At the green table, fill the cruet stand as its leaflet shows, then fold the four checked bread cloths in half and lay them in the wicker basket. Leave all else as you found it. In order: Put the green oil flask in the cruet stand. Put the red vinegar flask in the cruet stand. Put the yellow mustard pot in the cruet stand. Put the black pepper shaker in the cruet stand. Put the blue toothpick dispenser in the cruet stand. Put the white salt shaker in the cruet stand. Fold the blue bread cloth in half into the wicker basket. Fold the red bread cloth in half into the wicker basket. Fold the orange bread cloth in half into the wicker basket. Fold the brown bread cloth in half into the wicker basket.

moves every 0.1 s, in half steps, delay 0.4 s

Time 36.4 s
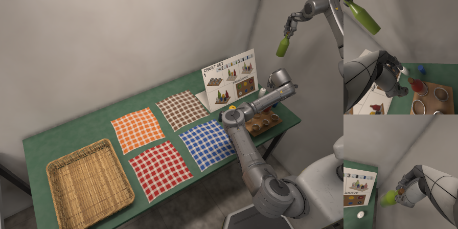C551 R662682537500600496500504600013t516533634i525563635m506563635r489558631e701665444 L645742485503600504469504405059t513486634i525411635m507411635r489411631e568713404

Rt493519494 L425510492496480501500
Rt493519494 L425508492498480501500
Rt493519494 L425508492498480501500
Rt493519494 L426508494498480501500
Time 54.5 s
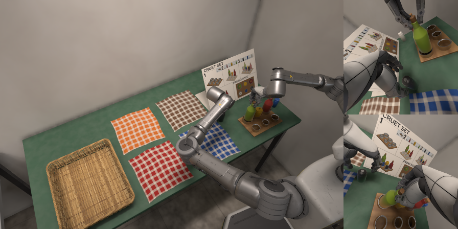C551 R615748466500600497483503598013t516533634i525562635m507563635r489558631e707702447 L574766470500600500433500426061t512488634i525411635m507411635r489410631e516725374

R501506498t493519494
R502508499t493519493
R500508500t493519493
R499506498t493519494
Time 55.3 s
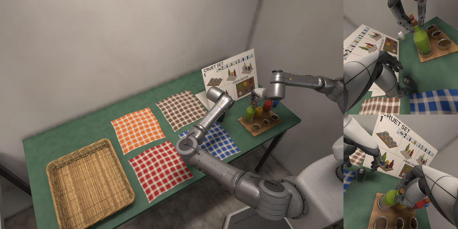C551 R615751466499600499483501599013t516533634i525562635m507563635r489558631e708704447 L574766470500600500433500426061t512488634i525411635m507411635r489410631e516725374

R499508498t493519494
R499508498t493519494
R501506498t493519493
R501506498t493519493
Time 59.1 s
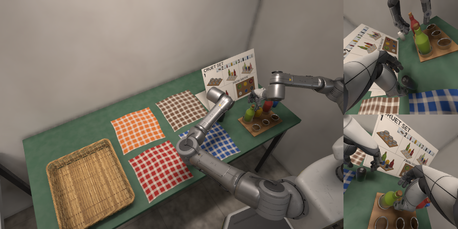C551 R615751466499600499483501599052t513517634i525585635m507585635r489586631e708703447 L575768470500600500433500426054t513483634i525413636m507413635r489414631e517726374

R555456532500498500500 L503520497
R563468538500496500500 L501516498
R566476542502496499500 L499510498
R565478540e553502481 L499506498t500498500i500502500m500502500r500502500
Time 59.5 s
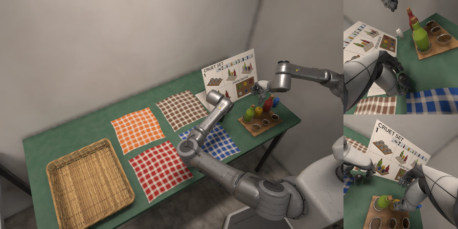C551 R619734469499600499482501598054t513516634i525586635m507586635r489587631e712693446 L575774470500600500433500426051t513482634i525416636m506415635r489415631e518730374

R563478540500498500500e550498480 Lt501495500i500505500m500505500r500505500
R563478540500496500500e550494478 L499500498t501492500i500509500m500508500r500509500
R563478540e542496480 Lt502490500i500511500m500510500r500511500
R563478540502498499500e542494478 Lt502490500i500511500m500511500r500511500
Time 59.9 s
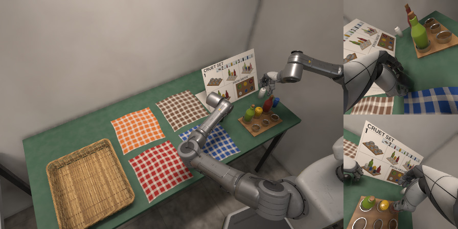C551 R632728477499600499480500598054t513516634i525586635m507586635r489587631e725690442 L575777470500600500433500426051t513483634i525416636m506415635r489415631e518731373

R563478538502496499500e536492480 Lt501491500i500505500m500505500r500505500
R563478540 Lt500498499m500500499r500505500
R560478537500498500500 Lt501489497i499506498m500501498
R555482534500498500500 Lt501482495i499511497m500505498
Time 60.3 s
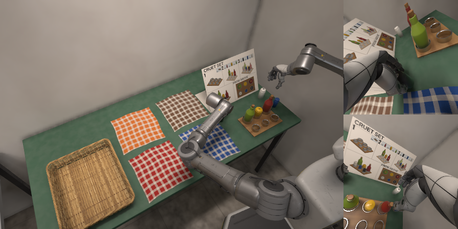C551 R645724487499600499478501598054t513516634i525586635m507586635r489587631e735688437 L575778470500600500433500426034t514475634i525425636m506425635r489425632e518731373

R547482528502498499500 Lt502479494i499512496
R538484523502498499500 Lt502479494i499514496m500507498
R527488515 Lt502479495i498514496m500507498r500501500
R519492509 Lt501480495
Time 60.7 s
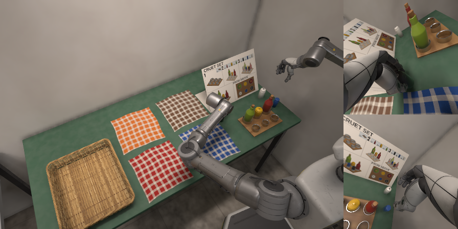C551 R658720495499600499475500597054t513516634i525586635m507586635r489587631e743687433 L575778470500600500433500426032t515474634i525427636m506426635r489431632e518731373

R509494504 Lt501480495
Lt502480494
Lt502480494
Lt502480495
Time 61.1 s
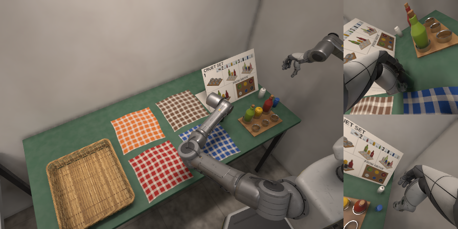C551 R666717501499600500474500597054t513516634i525586635m507586635r489587631e746686431 L575778470500600500433500426030t515473634i525427636m506426635r489432632e518731373

Lt501480495
Lt501480495
R497498497 Lt502480495
Lt502480494
Lt502480494
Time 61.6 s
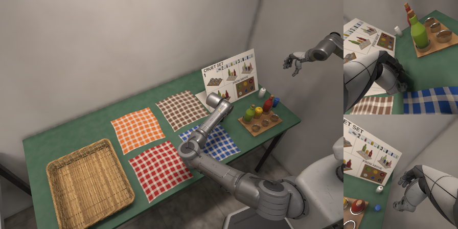C551 R667717501499600500474500597054t513516634i525586635m507586635r489587631e746686431 L575778470500600500433500426030t515473634i525427636m506426635r489433631e518731373

Lt502480494
Lt501480495
Lt501480495
L499492498t501480495
L499484498t501480495
L499474496t501480494
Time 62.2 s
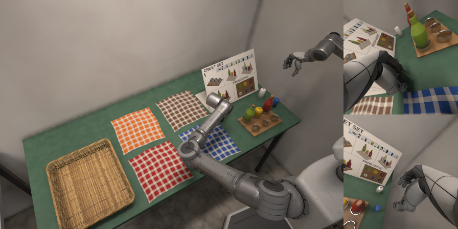C551 R667717501499600500474500597054t513516634i525586635m507586635r489587631e746686431 L575778470500600500433500426030t515473634i525427636m506426635r489433631e518731373

L499464496t501480494
L502454493t501480494
L506444486501502502500t501480495
L515446473t501480495
L525456457500504500500t501480495
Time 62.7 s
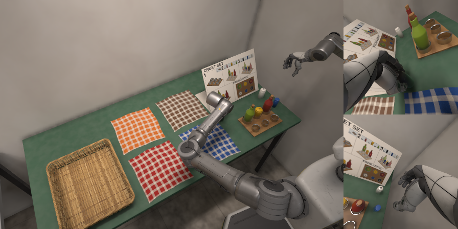C551 R667717501499600500474500597054t513516634i525586635m507586635r489587631e746686431 L575774470500600500433500426030t515473634i525427636m506426635r489433631e517729374

L534472445499506498500t501480495
L537484440500508500500t501480494
L538492437500506500500t501480494
L540494437499506498500t501480494
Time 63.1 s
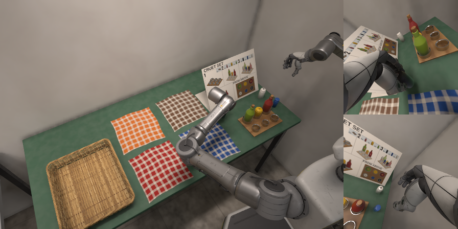C551 R667717501499600500474500597054t513516634i525586635m507586635r489587631e746686431 L577765467499600500433500426030t515473634i525427636m506426635r489433631e516725374

L540494437498506499500t501480495
L540494437498506501500t501480495
L543492440500506500500t501480495
L549492445500508500500t501480495
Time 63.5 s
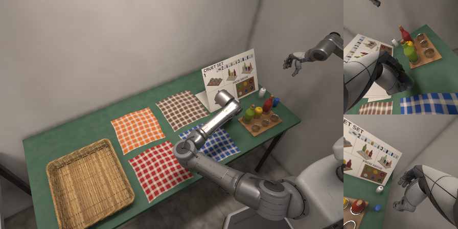C551 R667717501499600500474500597054t513516634i525586635m507586635r489587631e746686431 L586761454499600501429500429030t515473634i525427636m506426635r489433631e512727369

L555494453498508499500t501480494
L562494464498508499500t501480494
L568496477500508500500t501480494
L570496491500508500500t501480495
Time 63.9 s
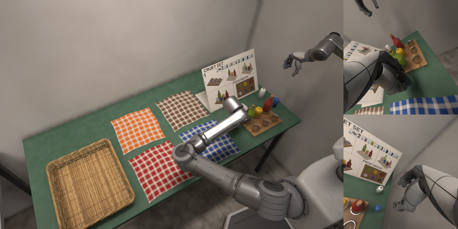C551 R667717501499600500474500597054t513516634i525586635m507586635r489587631e746686431 L595760442499600501426500433030t515473634i525427636m506426635r489433631e512729368

L571496503500508500500t501480495
L569496516499508498500t501480495
L567496525499506498500t501480495
L564496530500506500500t501480494
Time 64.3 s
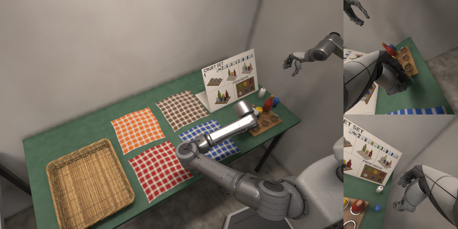C551 R667717501499600500474500597054t513516634i525586635m507586635r489587631e745686431 L609759435499600500422500437030t515473634i525427636m506426635r489433631e519731374

L561496533502506499500t501480494
L561498533502506499500t501480494
L561498533502506499500t501480495
L564498534502506499500t501480495
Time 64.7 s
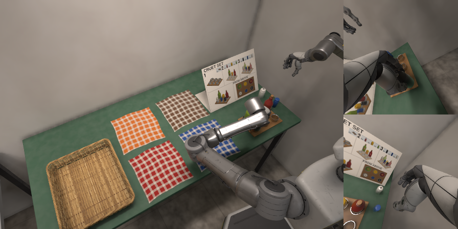C551 R667717501500600500474500597054t513516634i525586635m507586635r489587631e745686431 L622759439500600499419499441030t515473634i525427636m506426635r489433631e528731382

L562496536t501480495
L560498537501504498500t501480495
L555500541501504498500t501480495
L550502544t501480494
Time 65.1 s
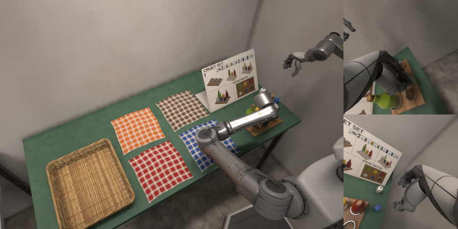C551 R667717501500600500474500597054t513516634i525586635m507586635r489587631e745686431 L637759448499600499416499445030t515473634i525427636m506426635r489433631e544728392

L543502542t501480494
L538502539t501480494
L531506535t501480495
L523512529t501480495
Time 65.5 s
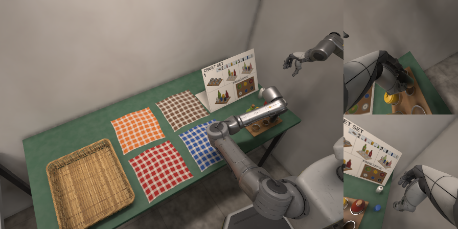C551 R667717501500600500474500597054t513516634i525586635m507586635r489587631e745686431 L649759457500600499415499448030t515473634i525427636m506426635r489433631e557725398

L514518519t501480495
L507522509t501480495
L501520502t501480494
L499516498t501480494
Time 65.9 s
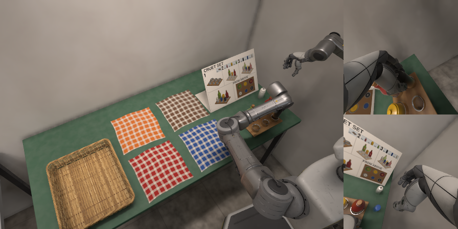C551 R667717501500600500474500597054t513516634i525586635m507586635r489587631e745686431 L657761465500600499415499448030t515473634i525427636m506426635r489433631e567723401

L499508496t501480494
L499502496t501480495
Lt501480495i498515496
Lt501480495
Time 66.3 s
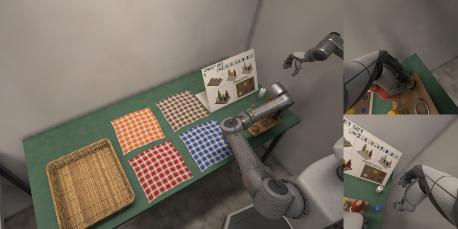C551 R667717501499600500474500597054t513516634i525586635m507586635r489587631e745686431 L659766468500600500415500448030t515473634i525427636m506426635r489433631e569726400

Lt501480495
Lt501479494i498514496
Lt501479494
L497496497t501479494
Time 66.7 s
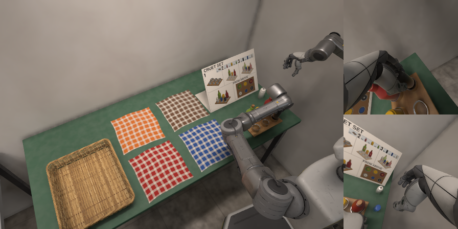C551 R667717501499600500474500597054t513516634i525586635m507586635r489587631e745686431 L659767468500600500415500448030t515473634i525427636m506426635r489433631e569726400

Lt501479494
Lt501479494
Lt501479494
Lt501479494
Lt501479495
L498500499t501479495
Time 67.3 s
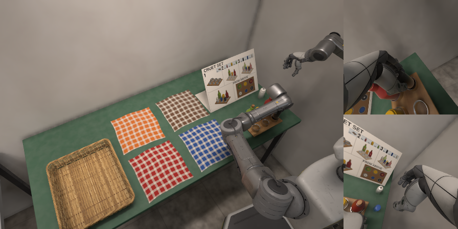C551 R667717501499600500474500597054t513516634i525586635m507586635r489587631e745686431 L659767468500600500415500447030t515473634i525427636m506426635r489433631e569726400

L498504501t501479494
L500506500t501479494
L499508498t501479494
L499508496500500500500t501479494
L499508496t501479494
L499508496t501479494
L499510498t501479494
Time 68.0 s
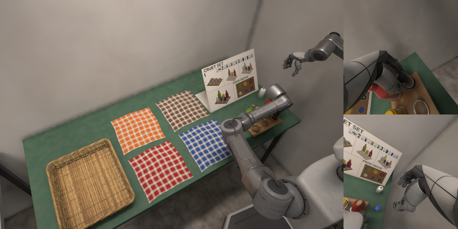C551 R667717501499600500474500597054t513516634i525586635m507586635r489587631e745686431 L659768468500600500415500447030t515473634i525427636m506426635r489433631e569727400

L499510498t501479494
L497508497t501479494
L497508497t501479494e502496501
L498508499t501479494e504498501
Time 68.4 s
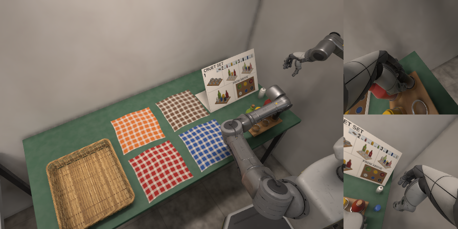C551 R667717501499600500474500597054t513516634i525586635m507586635r489587631e745686431 L659771468500600500415500447030t515473634i525427636m506426635r489433631e569728400

L499506498t501479494
L499506496t501479494
L499504496t501479494
L499502496t501479494
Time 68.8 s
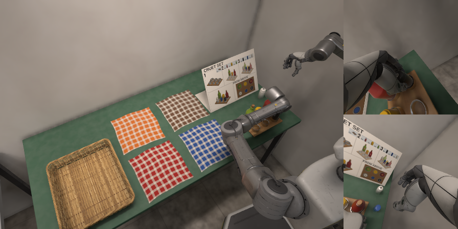C551 R667717501499600500474500597054t513516634i525586635m507586635r489587631e745686431 L659773468500600500415500447030t515473634i525427636m506426635r489433631e569728400

L499500496t501479494
Lt501479494
Lt500479494
Lt500479494
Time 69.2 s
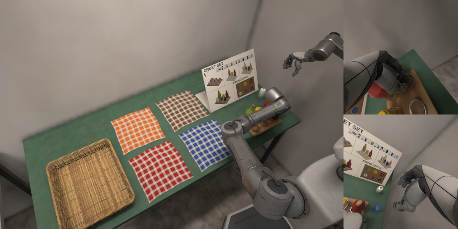C551 R667717501499600500474500597054t513516634i525586635m507586635r489587631e745686431 L659775468500600500415500447030t515473634i525427636m506426635r489433631e569729399

Lt500484496i499511497m500505499
Lt500495499i500504499m500502500
Lt500501500i500499500m500499500
Lr500499500
Li499499500m500499500r500498500
Lt500501500i500499500m500499500
Lt500503500i500497500m500497500r500496500
Lt499506500i500492500m500492500r500492500
L499498498t499508500i500490500m500491500r500486500
Lt499506500i500493500r500488500
Lr500491500
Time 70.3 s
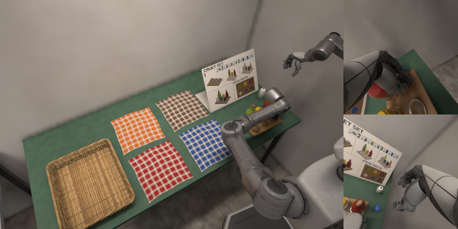C551 R667717501499600500474500597054t513516634i525586635m507586635r489587631e745686431 L659775468500600500415500447036t514476634i525424636m506424635r489430632e569729399

hold
hold
hold
L499482496t500499500
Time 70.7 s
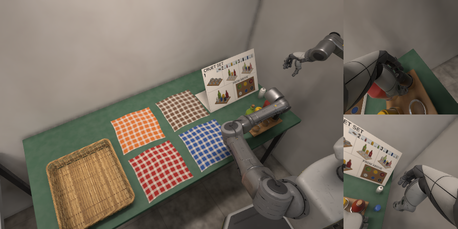C551 R667717501499600500474500597054t513516634i525586635m507586635r489587631e745686431 L659775468500600500415500447052t513483634i525415636m506415635r489416632e570729399

L500464494
L502444493
L502430491
L496418487
L489414482
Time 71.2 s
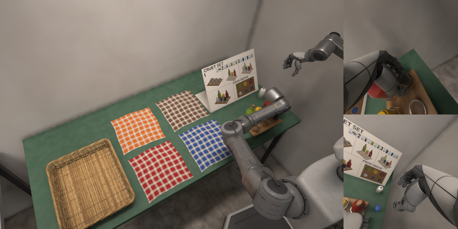C551 R667717501499600500474500597054t513516634i525586635m507586635r489587631e745686431 L659773468500600500415500447052t513483634i525415636m506415635r489415632e569728400

L467424472500492500500
L449436460500486500500t500502500i500499500m500499500r500499500
L434450452498484501500t499505500i500495500m500495500r500495500
L430458449498484501500t499508500i500492500m500492500r500492500e429490483
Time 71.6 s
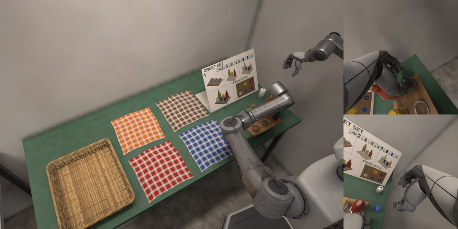C551 R667717501499600500474500597054t513516634i525586635m507586635r489587631e745686431 L659758466500600500415500447051t513483634i525415636m506415635r489415632e566721402

L426464450498484501500t499508500i500493500m500493500r500492500
L424468453498484501500t499505500
L421472456498486501500
L420476458498486501500
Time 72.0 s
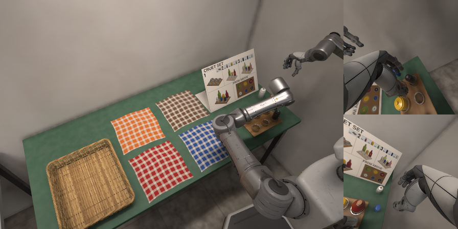C551 R667717501499600500474500597054t513516634i525586635m507586635r489587631e745686431 L648746458500600500420500440057t513485634i525412636m506412635r489412632e552718399

L424484465498482501500
R499500496 L431490470498476501500
R499508496 L430494474498472501500
R501518496 L425496476499470502500
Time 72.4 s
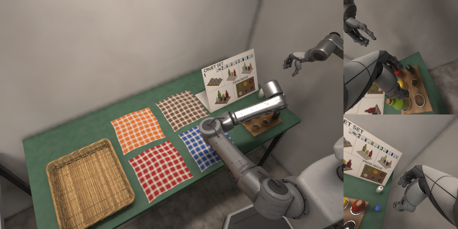C551 R667717501499600500474500597054t513516634i525586635m507586635r489587631e746686431 L632739449500600501428501431068t512492634i525407636m506407635r489406632e537718392

R500532494 L418498473499470502500
R500542494 L411500473498470501500
R500550494500498500500 L409500472500472500500
R502556491 L407500472500472500500
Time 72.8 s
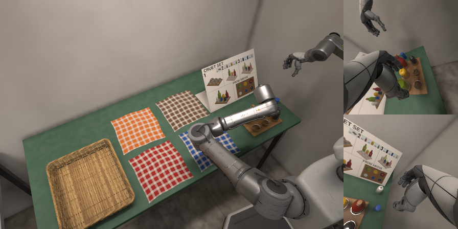C551 R667718501499600500474500597054t513516634i525586635m507586635r489587631e746686431 L619737443501600500439501421069t512492634i525407636m506407635r489405632e529719387

R502558491 L407500472499470502500
R502558493 L409498474499470502500
R502558493 L409500474498472501500
R500558494 L409500474500472500500
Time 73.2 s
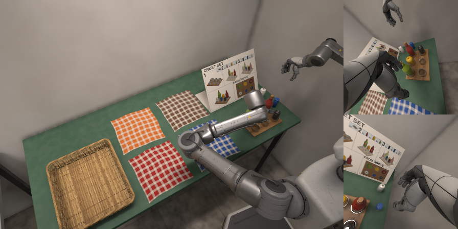C551 R667728500500600500474500596054t513516634i525586635m507586635r489587631e748690430 L599737437500600501459501409069t512492634i525407636m506407635r489405632e514720374

R500558494 L409500472500472500500
R501560496 L409498472499470502500
R499558498 L409498474499470502500
R499558498 L409500474498472501500
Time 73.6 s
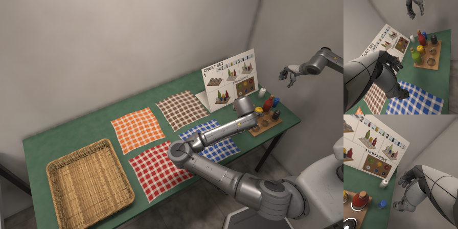C551 R668741499500600500474500596054t513516634i525586635m507586635r489587631e749695429 L580737432500600500480500402069t512492634i525407636m506407635r489405632e503720361

R501556498 L409500474500472500500
R499550496 L411498473501472502500
R499542498 L416498474501472502500
R499534498 L423498476498474501500
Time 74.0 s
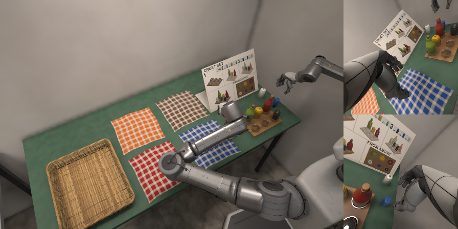C551 R668754499499600500473500596054t513516634i525586635m507586635r489587631e749701428 L561737426500600500501500400069t512492634i525407636m506407635r489405632e495718346

R501526498 L434498479498478501500
R501518498 L445498482501482502500
R499508498 L459498487501488502500
L470498490500492500500
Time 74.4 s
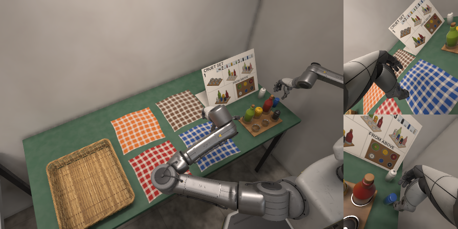C551 R668765499500600500474500596054t513516634i525586635m507586635r489587631e749705428 L543737421500600500522500402069t512492634i525407636m506407635r489405632e490715332

hold
R501498498 L495500497500498500500
hold
hold
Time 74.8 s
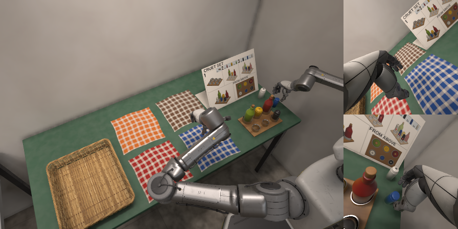C551 R668768499500600500473500596054t513516634i525586635m507586635r489587631e749706428 L532737417500600500533500405069t512492634i525407636m506407635r489405632e488713325

hold
L501498498
hold
R502498499 L504498499
hold
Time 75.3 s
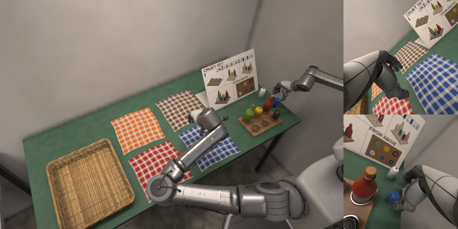C551 R668768499500600500474500596054t513516634i525586635m507586635r489587631e749706428 L531737417500600500534500406069t512492634i525407636m506407635r489405632e488713325

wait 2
R499502498t501504500i500496500m500496500r500496500
R499510498t500503500i500499500m500499500r500495500
R501518498t500508499i499496499m500498499
R501522498501502498500t500501500i500498500m500498500r500499500
